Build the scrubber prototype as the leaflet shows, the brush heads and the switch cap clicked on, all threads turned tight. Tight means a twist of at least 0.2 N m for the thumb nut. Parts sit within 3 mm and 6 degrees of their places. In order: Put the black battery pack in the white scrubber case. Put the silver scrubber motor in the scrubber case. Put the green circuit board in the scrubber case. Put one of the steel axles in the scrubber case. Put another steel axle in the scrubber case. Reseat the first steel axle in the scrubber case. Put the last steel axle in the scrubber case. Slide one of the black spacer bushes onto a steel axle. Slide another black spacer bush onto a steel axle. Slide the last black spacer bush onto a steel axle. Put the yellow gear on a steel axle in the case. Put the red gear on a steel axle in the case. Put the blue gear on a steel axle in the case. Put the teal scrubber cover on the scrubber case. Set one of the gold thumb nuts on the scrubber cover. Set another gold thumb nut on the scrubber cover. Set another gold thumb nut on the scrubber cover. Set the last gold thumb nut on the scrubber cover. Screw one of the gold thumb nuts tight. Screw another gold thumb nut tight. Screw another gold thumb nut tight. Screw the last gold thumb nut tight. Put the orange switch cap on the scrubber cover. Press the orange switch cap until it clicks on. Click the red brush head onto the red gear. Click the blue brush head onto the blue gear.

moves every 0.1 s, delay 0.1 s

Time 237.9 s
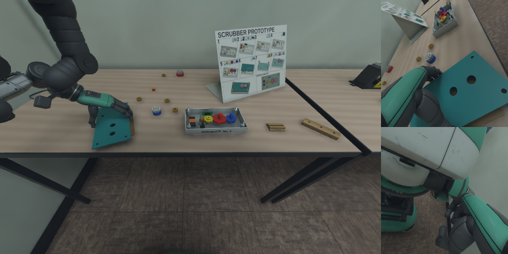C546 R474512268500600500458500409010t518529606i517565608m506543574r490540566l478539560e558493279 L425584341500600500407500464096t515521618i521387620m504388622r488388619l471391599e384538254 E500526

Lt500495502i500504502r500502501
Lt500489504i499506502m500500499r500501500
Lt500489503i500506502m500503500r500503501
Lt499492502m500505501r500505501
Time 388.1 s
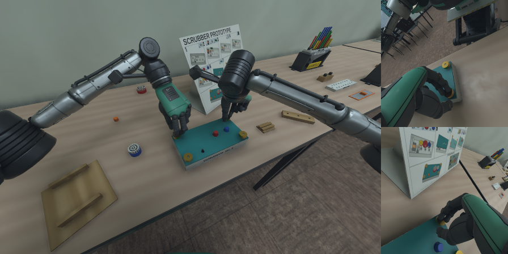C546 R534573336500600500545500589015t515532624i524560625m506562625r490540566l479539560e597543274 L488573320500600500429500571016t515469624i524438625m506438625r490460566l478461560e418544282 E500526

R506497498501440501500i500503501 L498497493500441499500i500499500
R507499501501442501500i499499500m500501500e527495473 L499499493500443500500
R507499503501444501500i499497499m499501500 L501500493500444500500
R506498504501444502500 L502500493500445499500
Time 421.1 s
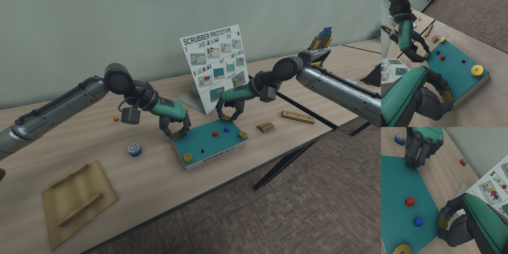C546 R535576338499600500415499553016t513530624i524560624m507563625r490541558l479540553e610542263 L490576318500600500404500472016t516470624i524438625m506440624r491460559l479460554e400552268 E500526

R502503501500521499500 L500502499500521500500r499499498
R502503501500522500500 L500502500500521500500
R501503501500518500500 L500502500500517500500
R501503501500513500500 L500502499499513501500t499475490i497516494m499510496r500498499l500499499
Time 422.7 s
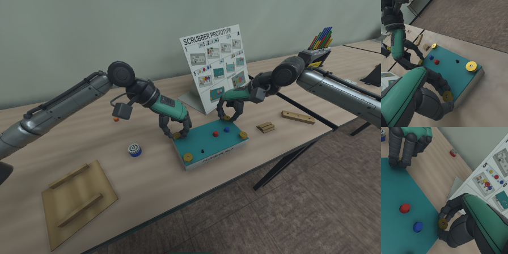C546 R535576338499600500425500566020t511529624i525562625m505564625r490543556l478541551e611542262 L490576317500600500401500487020t518472624i523435626m505439625r490457556l478458551e401551270 E500526

R501488500501487500500t501494500i500507500m501506500r500499502l500499501 L500490500500486500500t500506500i500494500m500492500r500501502l500501501
R500490500500491500500t503489500i499512500m501510500r500499504l500499504 L500491500500491500500t498510500i500491499m500488500r500504504l500500503
R500495500500495500500t504492500l500499503 L500494500500495500500t497508500m501490500r500501505l500501504
Ri499506500r500499506l501499505 Lr500501503l501503504
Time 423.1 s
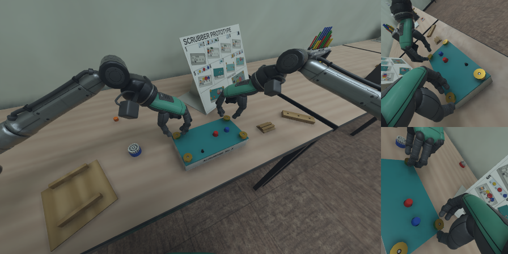C546 R535572338500600500414500550033t512522624i524569625m506571625r490542558l478540553e610540264 L490572317500600500405500468032t518477624i523429625m505431625r490459558l478459552e399549269 E500526

Ri500502501r500499505l501499504 Li501498500r500499504l501502505
Rr500499505l501499504 Lr500499504
R500500500500499500500t501499500i500501500m500501500r500500502 L500500500500497500500t499501500m500498500r500499503
R499501500500494500500r500500501 L500501500500481500500r500500502l500500501e495495497
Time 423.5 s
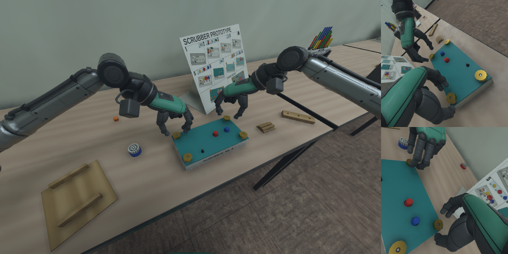C546 R535572338500600500413500549043t514518624i524576625m506575625r490540565l479539558e610540264 L490571317500600500406500466041t516482624i524425625m506425625r490459563l479461558e399549269 E500526

R499502500500488500500 L500503499500463501500
R500502499500484500500 L500502498500454501500r500501501
R500502500500485500500 L500502499500455500500
R500502500500491500500 L501501500501471499500r500501501
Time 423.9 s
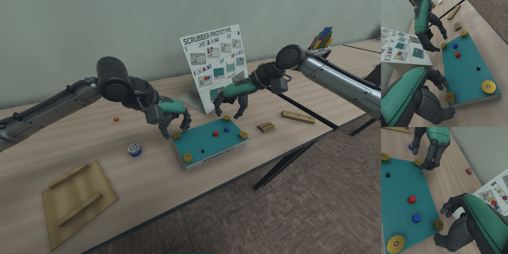C546 R535572338500600500407500536044t515518624i524576625m506576625r490540566l479539559e608541266 L490572317499600500429499429043t515482624i524425625m506424625r490459565l478461559e398548268 E500526

hold
L500500499500498500500
hold
hold
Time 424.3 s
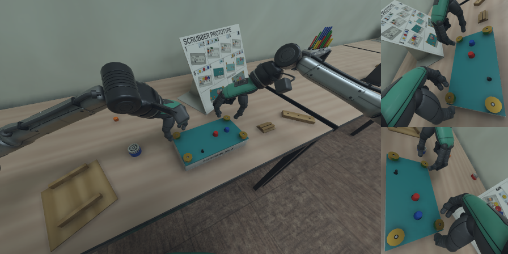C546 R535573338500600500404500528044t515518624i524576625m506576625r490540566l479539559e607542267 L490573317501600500450501414043t515482624i524425625m506424625r490460566l478461559e399548269 E500526

R500502500t500502500i500498500m500497500 L500502500500507501500t500498500i500502500m500502500
R500504500t500505500i500496500m500495500 L500504501500512500500t500496500i500504500m500504500
R500506500 L500505500500510500500t500496500
R500505500i500496500m501495500 L500505500t500496500i500504500m500504500
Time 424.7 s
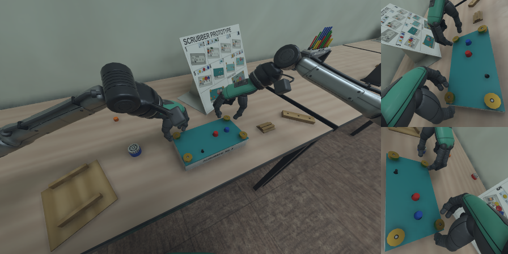C546 R535574338500600500404500528040t515520624i524574625m506573625r490540566l479539559e607542267 L490573317500600500443500418039t515481624i524426625m506425625r490460566l478461559e399548269 E500526

R500503499t500503500i500496500m501495500 L500504500t500497500i500504500m500504500
R500502499i500496500m500495500 Lt500497500i500504500m500504500
Rt500503500i500496500m500495500 Lt500497500i500504500m500504500
R500500500t500503500i500496500m500495500 Lt500497500i500504500m500504500
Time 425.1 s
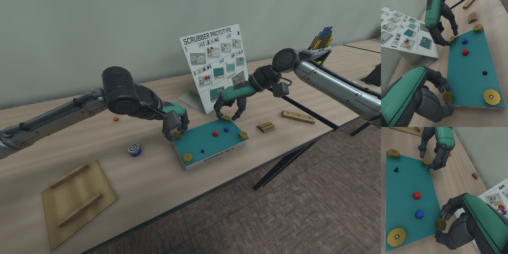C546 R535575338500600500404500528030t515524624i524569625m507567625r490540566l479539559e607543267 L490575317500600500440500420030t515476624i524432625m506431625r490460566l478461559e398549268 E500526

Ri500496500m500495500 Lt500497500i500504500m500504500
Rt500503500i500496500m500495500 Lt500496500i500504500m500504500
Rt500503501i500496501m500499500 Lt500496500i500504500m500504500
Rt500499500i500496500 Lt500496500i500499500m500504500
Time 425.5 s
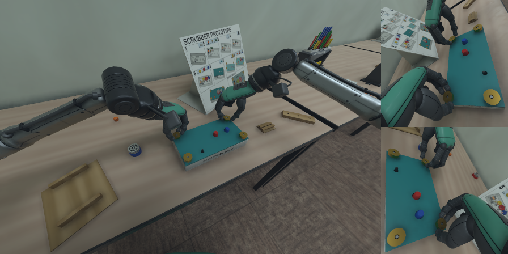C546 R535575338500600500404500528022t515526624i524564625m507562626r490540566l479539559e607543267 L490575317500600500440500420022t515473624i524436625m506436625r490460566l478461559e398549268 E500526

R501501500500504500500i500495500m500500499 L500501499500504500500t500501500m500504500
R500503500500511500500t500507498i500497499m500495498 L500503499500511500500t500495499i499503500m500501500
R500504499500519500500t501518496i499492498m499491497r500500498l500501498 L500504500500520500500t501486496i499508498m500505497r500500497l501500498
R501504499500526500500t502526492i498489496m499488495r500500497l501500497 L500504500499527500500t502479493i498511497m500508496
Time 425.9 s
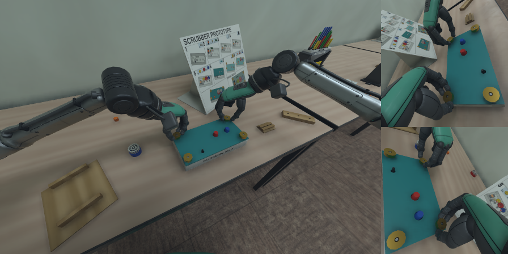C546 R535576338500600500406500535021t515526624i524561626m507562625r490540566l479539559e608543266 L490576317500600500434500425020t515472624i524436625m506438625r490460566l478461559e398549267 E500526

R501503499500523500500t504529490i497487495m499485494r500500497l501500497e509495492 L501503500499523499500t502475491i498513495m499510495r500500497l501499497
R501503500499513500500m499484493r500500497l501500497 L501502500500512499500t501474490i498514495m499511495r500500497
Rt507527490r500500497 L501502499t499474490m500510496r500500497l500500498
Rt508527490r500500497l500500498 Lr500500497l500500498
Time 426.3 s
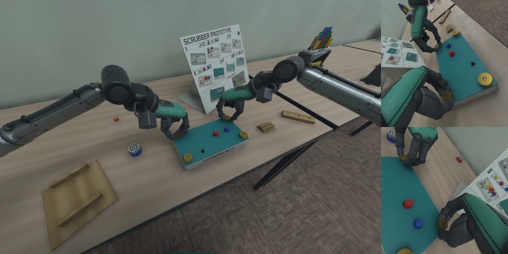C546 R535576338499600500420499560016t511529624i524559625m506562626r490540562l479539556e611541263 L490576318500600500416500446015t518469624i524437625m505440623r490460562l479460556e397550267 E500526

Rt509527490r500500497l500500498 Lr500500497l500500498
R501503501500506500500 L501502499499506500500e500497501
R501503501500516499500r500501498l500501498 L501502499499517500500t498475490r500499498l500499498
R501503501500522499500 L501502499500522500500
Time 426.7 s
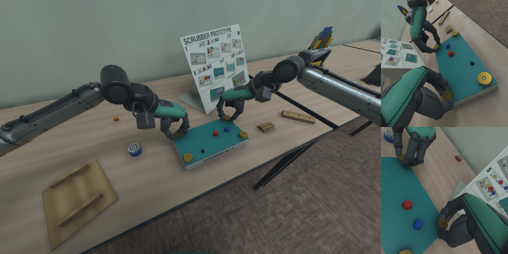C546 R535576338499600500422499562016t512530624i524559625m506562625r490540559l479539553e612541262 L490576317500600500414500449015t518469624i525438625m506440624r491460559l479460554e397549267 E500526

R501503501500521500500 L502502499500521500500
R502503501500517500500t511527490r499501499l500501499 L502502499500517500500t496475490i497514495r499499498l500499499
R503503501500512500500 L502502499499512500500
R503503501499508500500t514528490r500501499l500501499 L502501498499508500500t492476491i497515495m500507497r499499499l500499499
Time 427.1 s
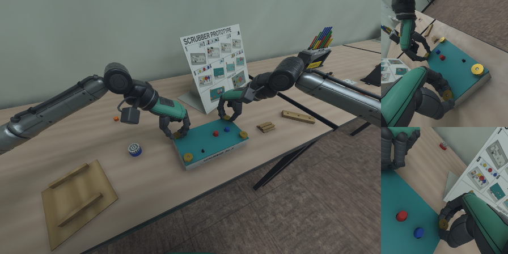C546 R535576338499600501441499581015t509530623i524558624m506562625r490541557l478540552e612540262 L490576318500600501403500474014t521469623i524437625m505441624r490459557l478459552e399549269 E500526

hold
Rt516528489i498491496m499484492r500501499 Lt490476490m501507497r500498499
L501502498
hold
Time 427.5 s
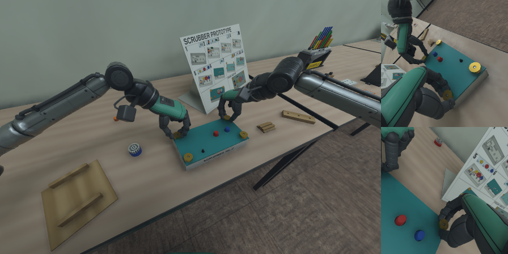C546 R535576338499600500446499584015t509530623i524557624m505562625r490542556l478541551e612540262 L490576318500600500402500480014t522468623i524436625m505442623r490458556l478458551e400550269 E500526

R502502501500498499500t509514497i498495499m501492497 L501501498500498500500t494488497i499508498m500504499r500501500
R502501501500493499500t499499500i499499500m501500500 L502501498500493500500t500500501i500501500m499500500
R502500501500488500500t499498500i499500500m501501500 L502499498499487501500t500501500i500499500m500499500
R502498501500484500500t499498500i499501500m500501500 L501498498499484501500t500501500i500498500m500498500
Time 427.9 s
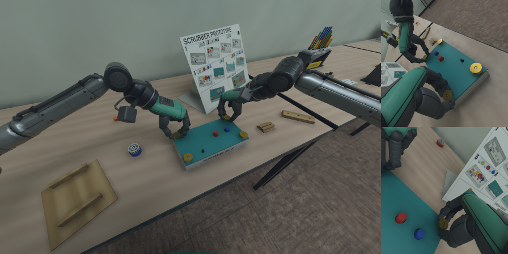C546 R535576338500600500442500581016t509529624i525558625m505562625r490543556l478541551e612540262 L490576318501600501403501475016t522470624i524436626m505441624r490458556l478458551e399550268 E500526

R502495501500482500500t500498500i500502500m500502500 L501495498500482500500t500501499i500498500m500498500
R501492501500482500500t500498500i500502499m500503500 L501492499500482500500t500502500i500497500m500497500
R501490500500485500500t503493500i500510499m500508500r500498504l500499503e497495504 L501489499500485500500t497509500i500492500m501489500r500502502l500501503
R501490500500489500500t504491501i500515500m501511500r500499504 L500490499500489500500t496510501i500492500m501487501r500502506
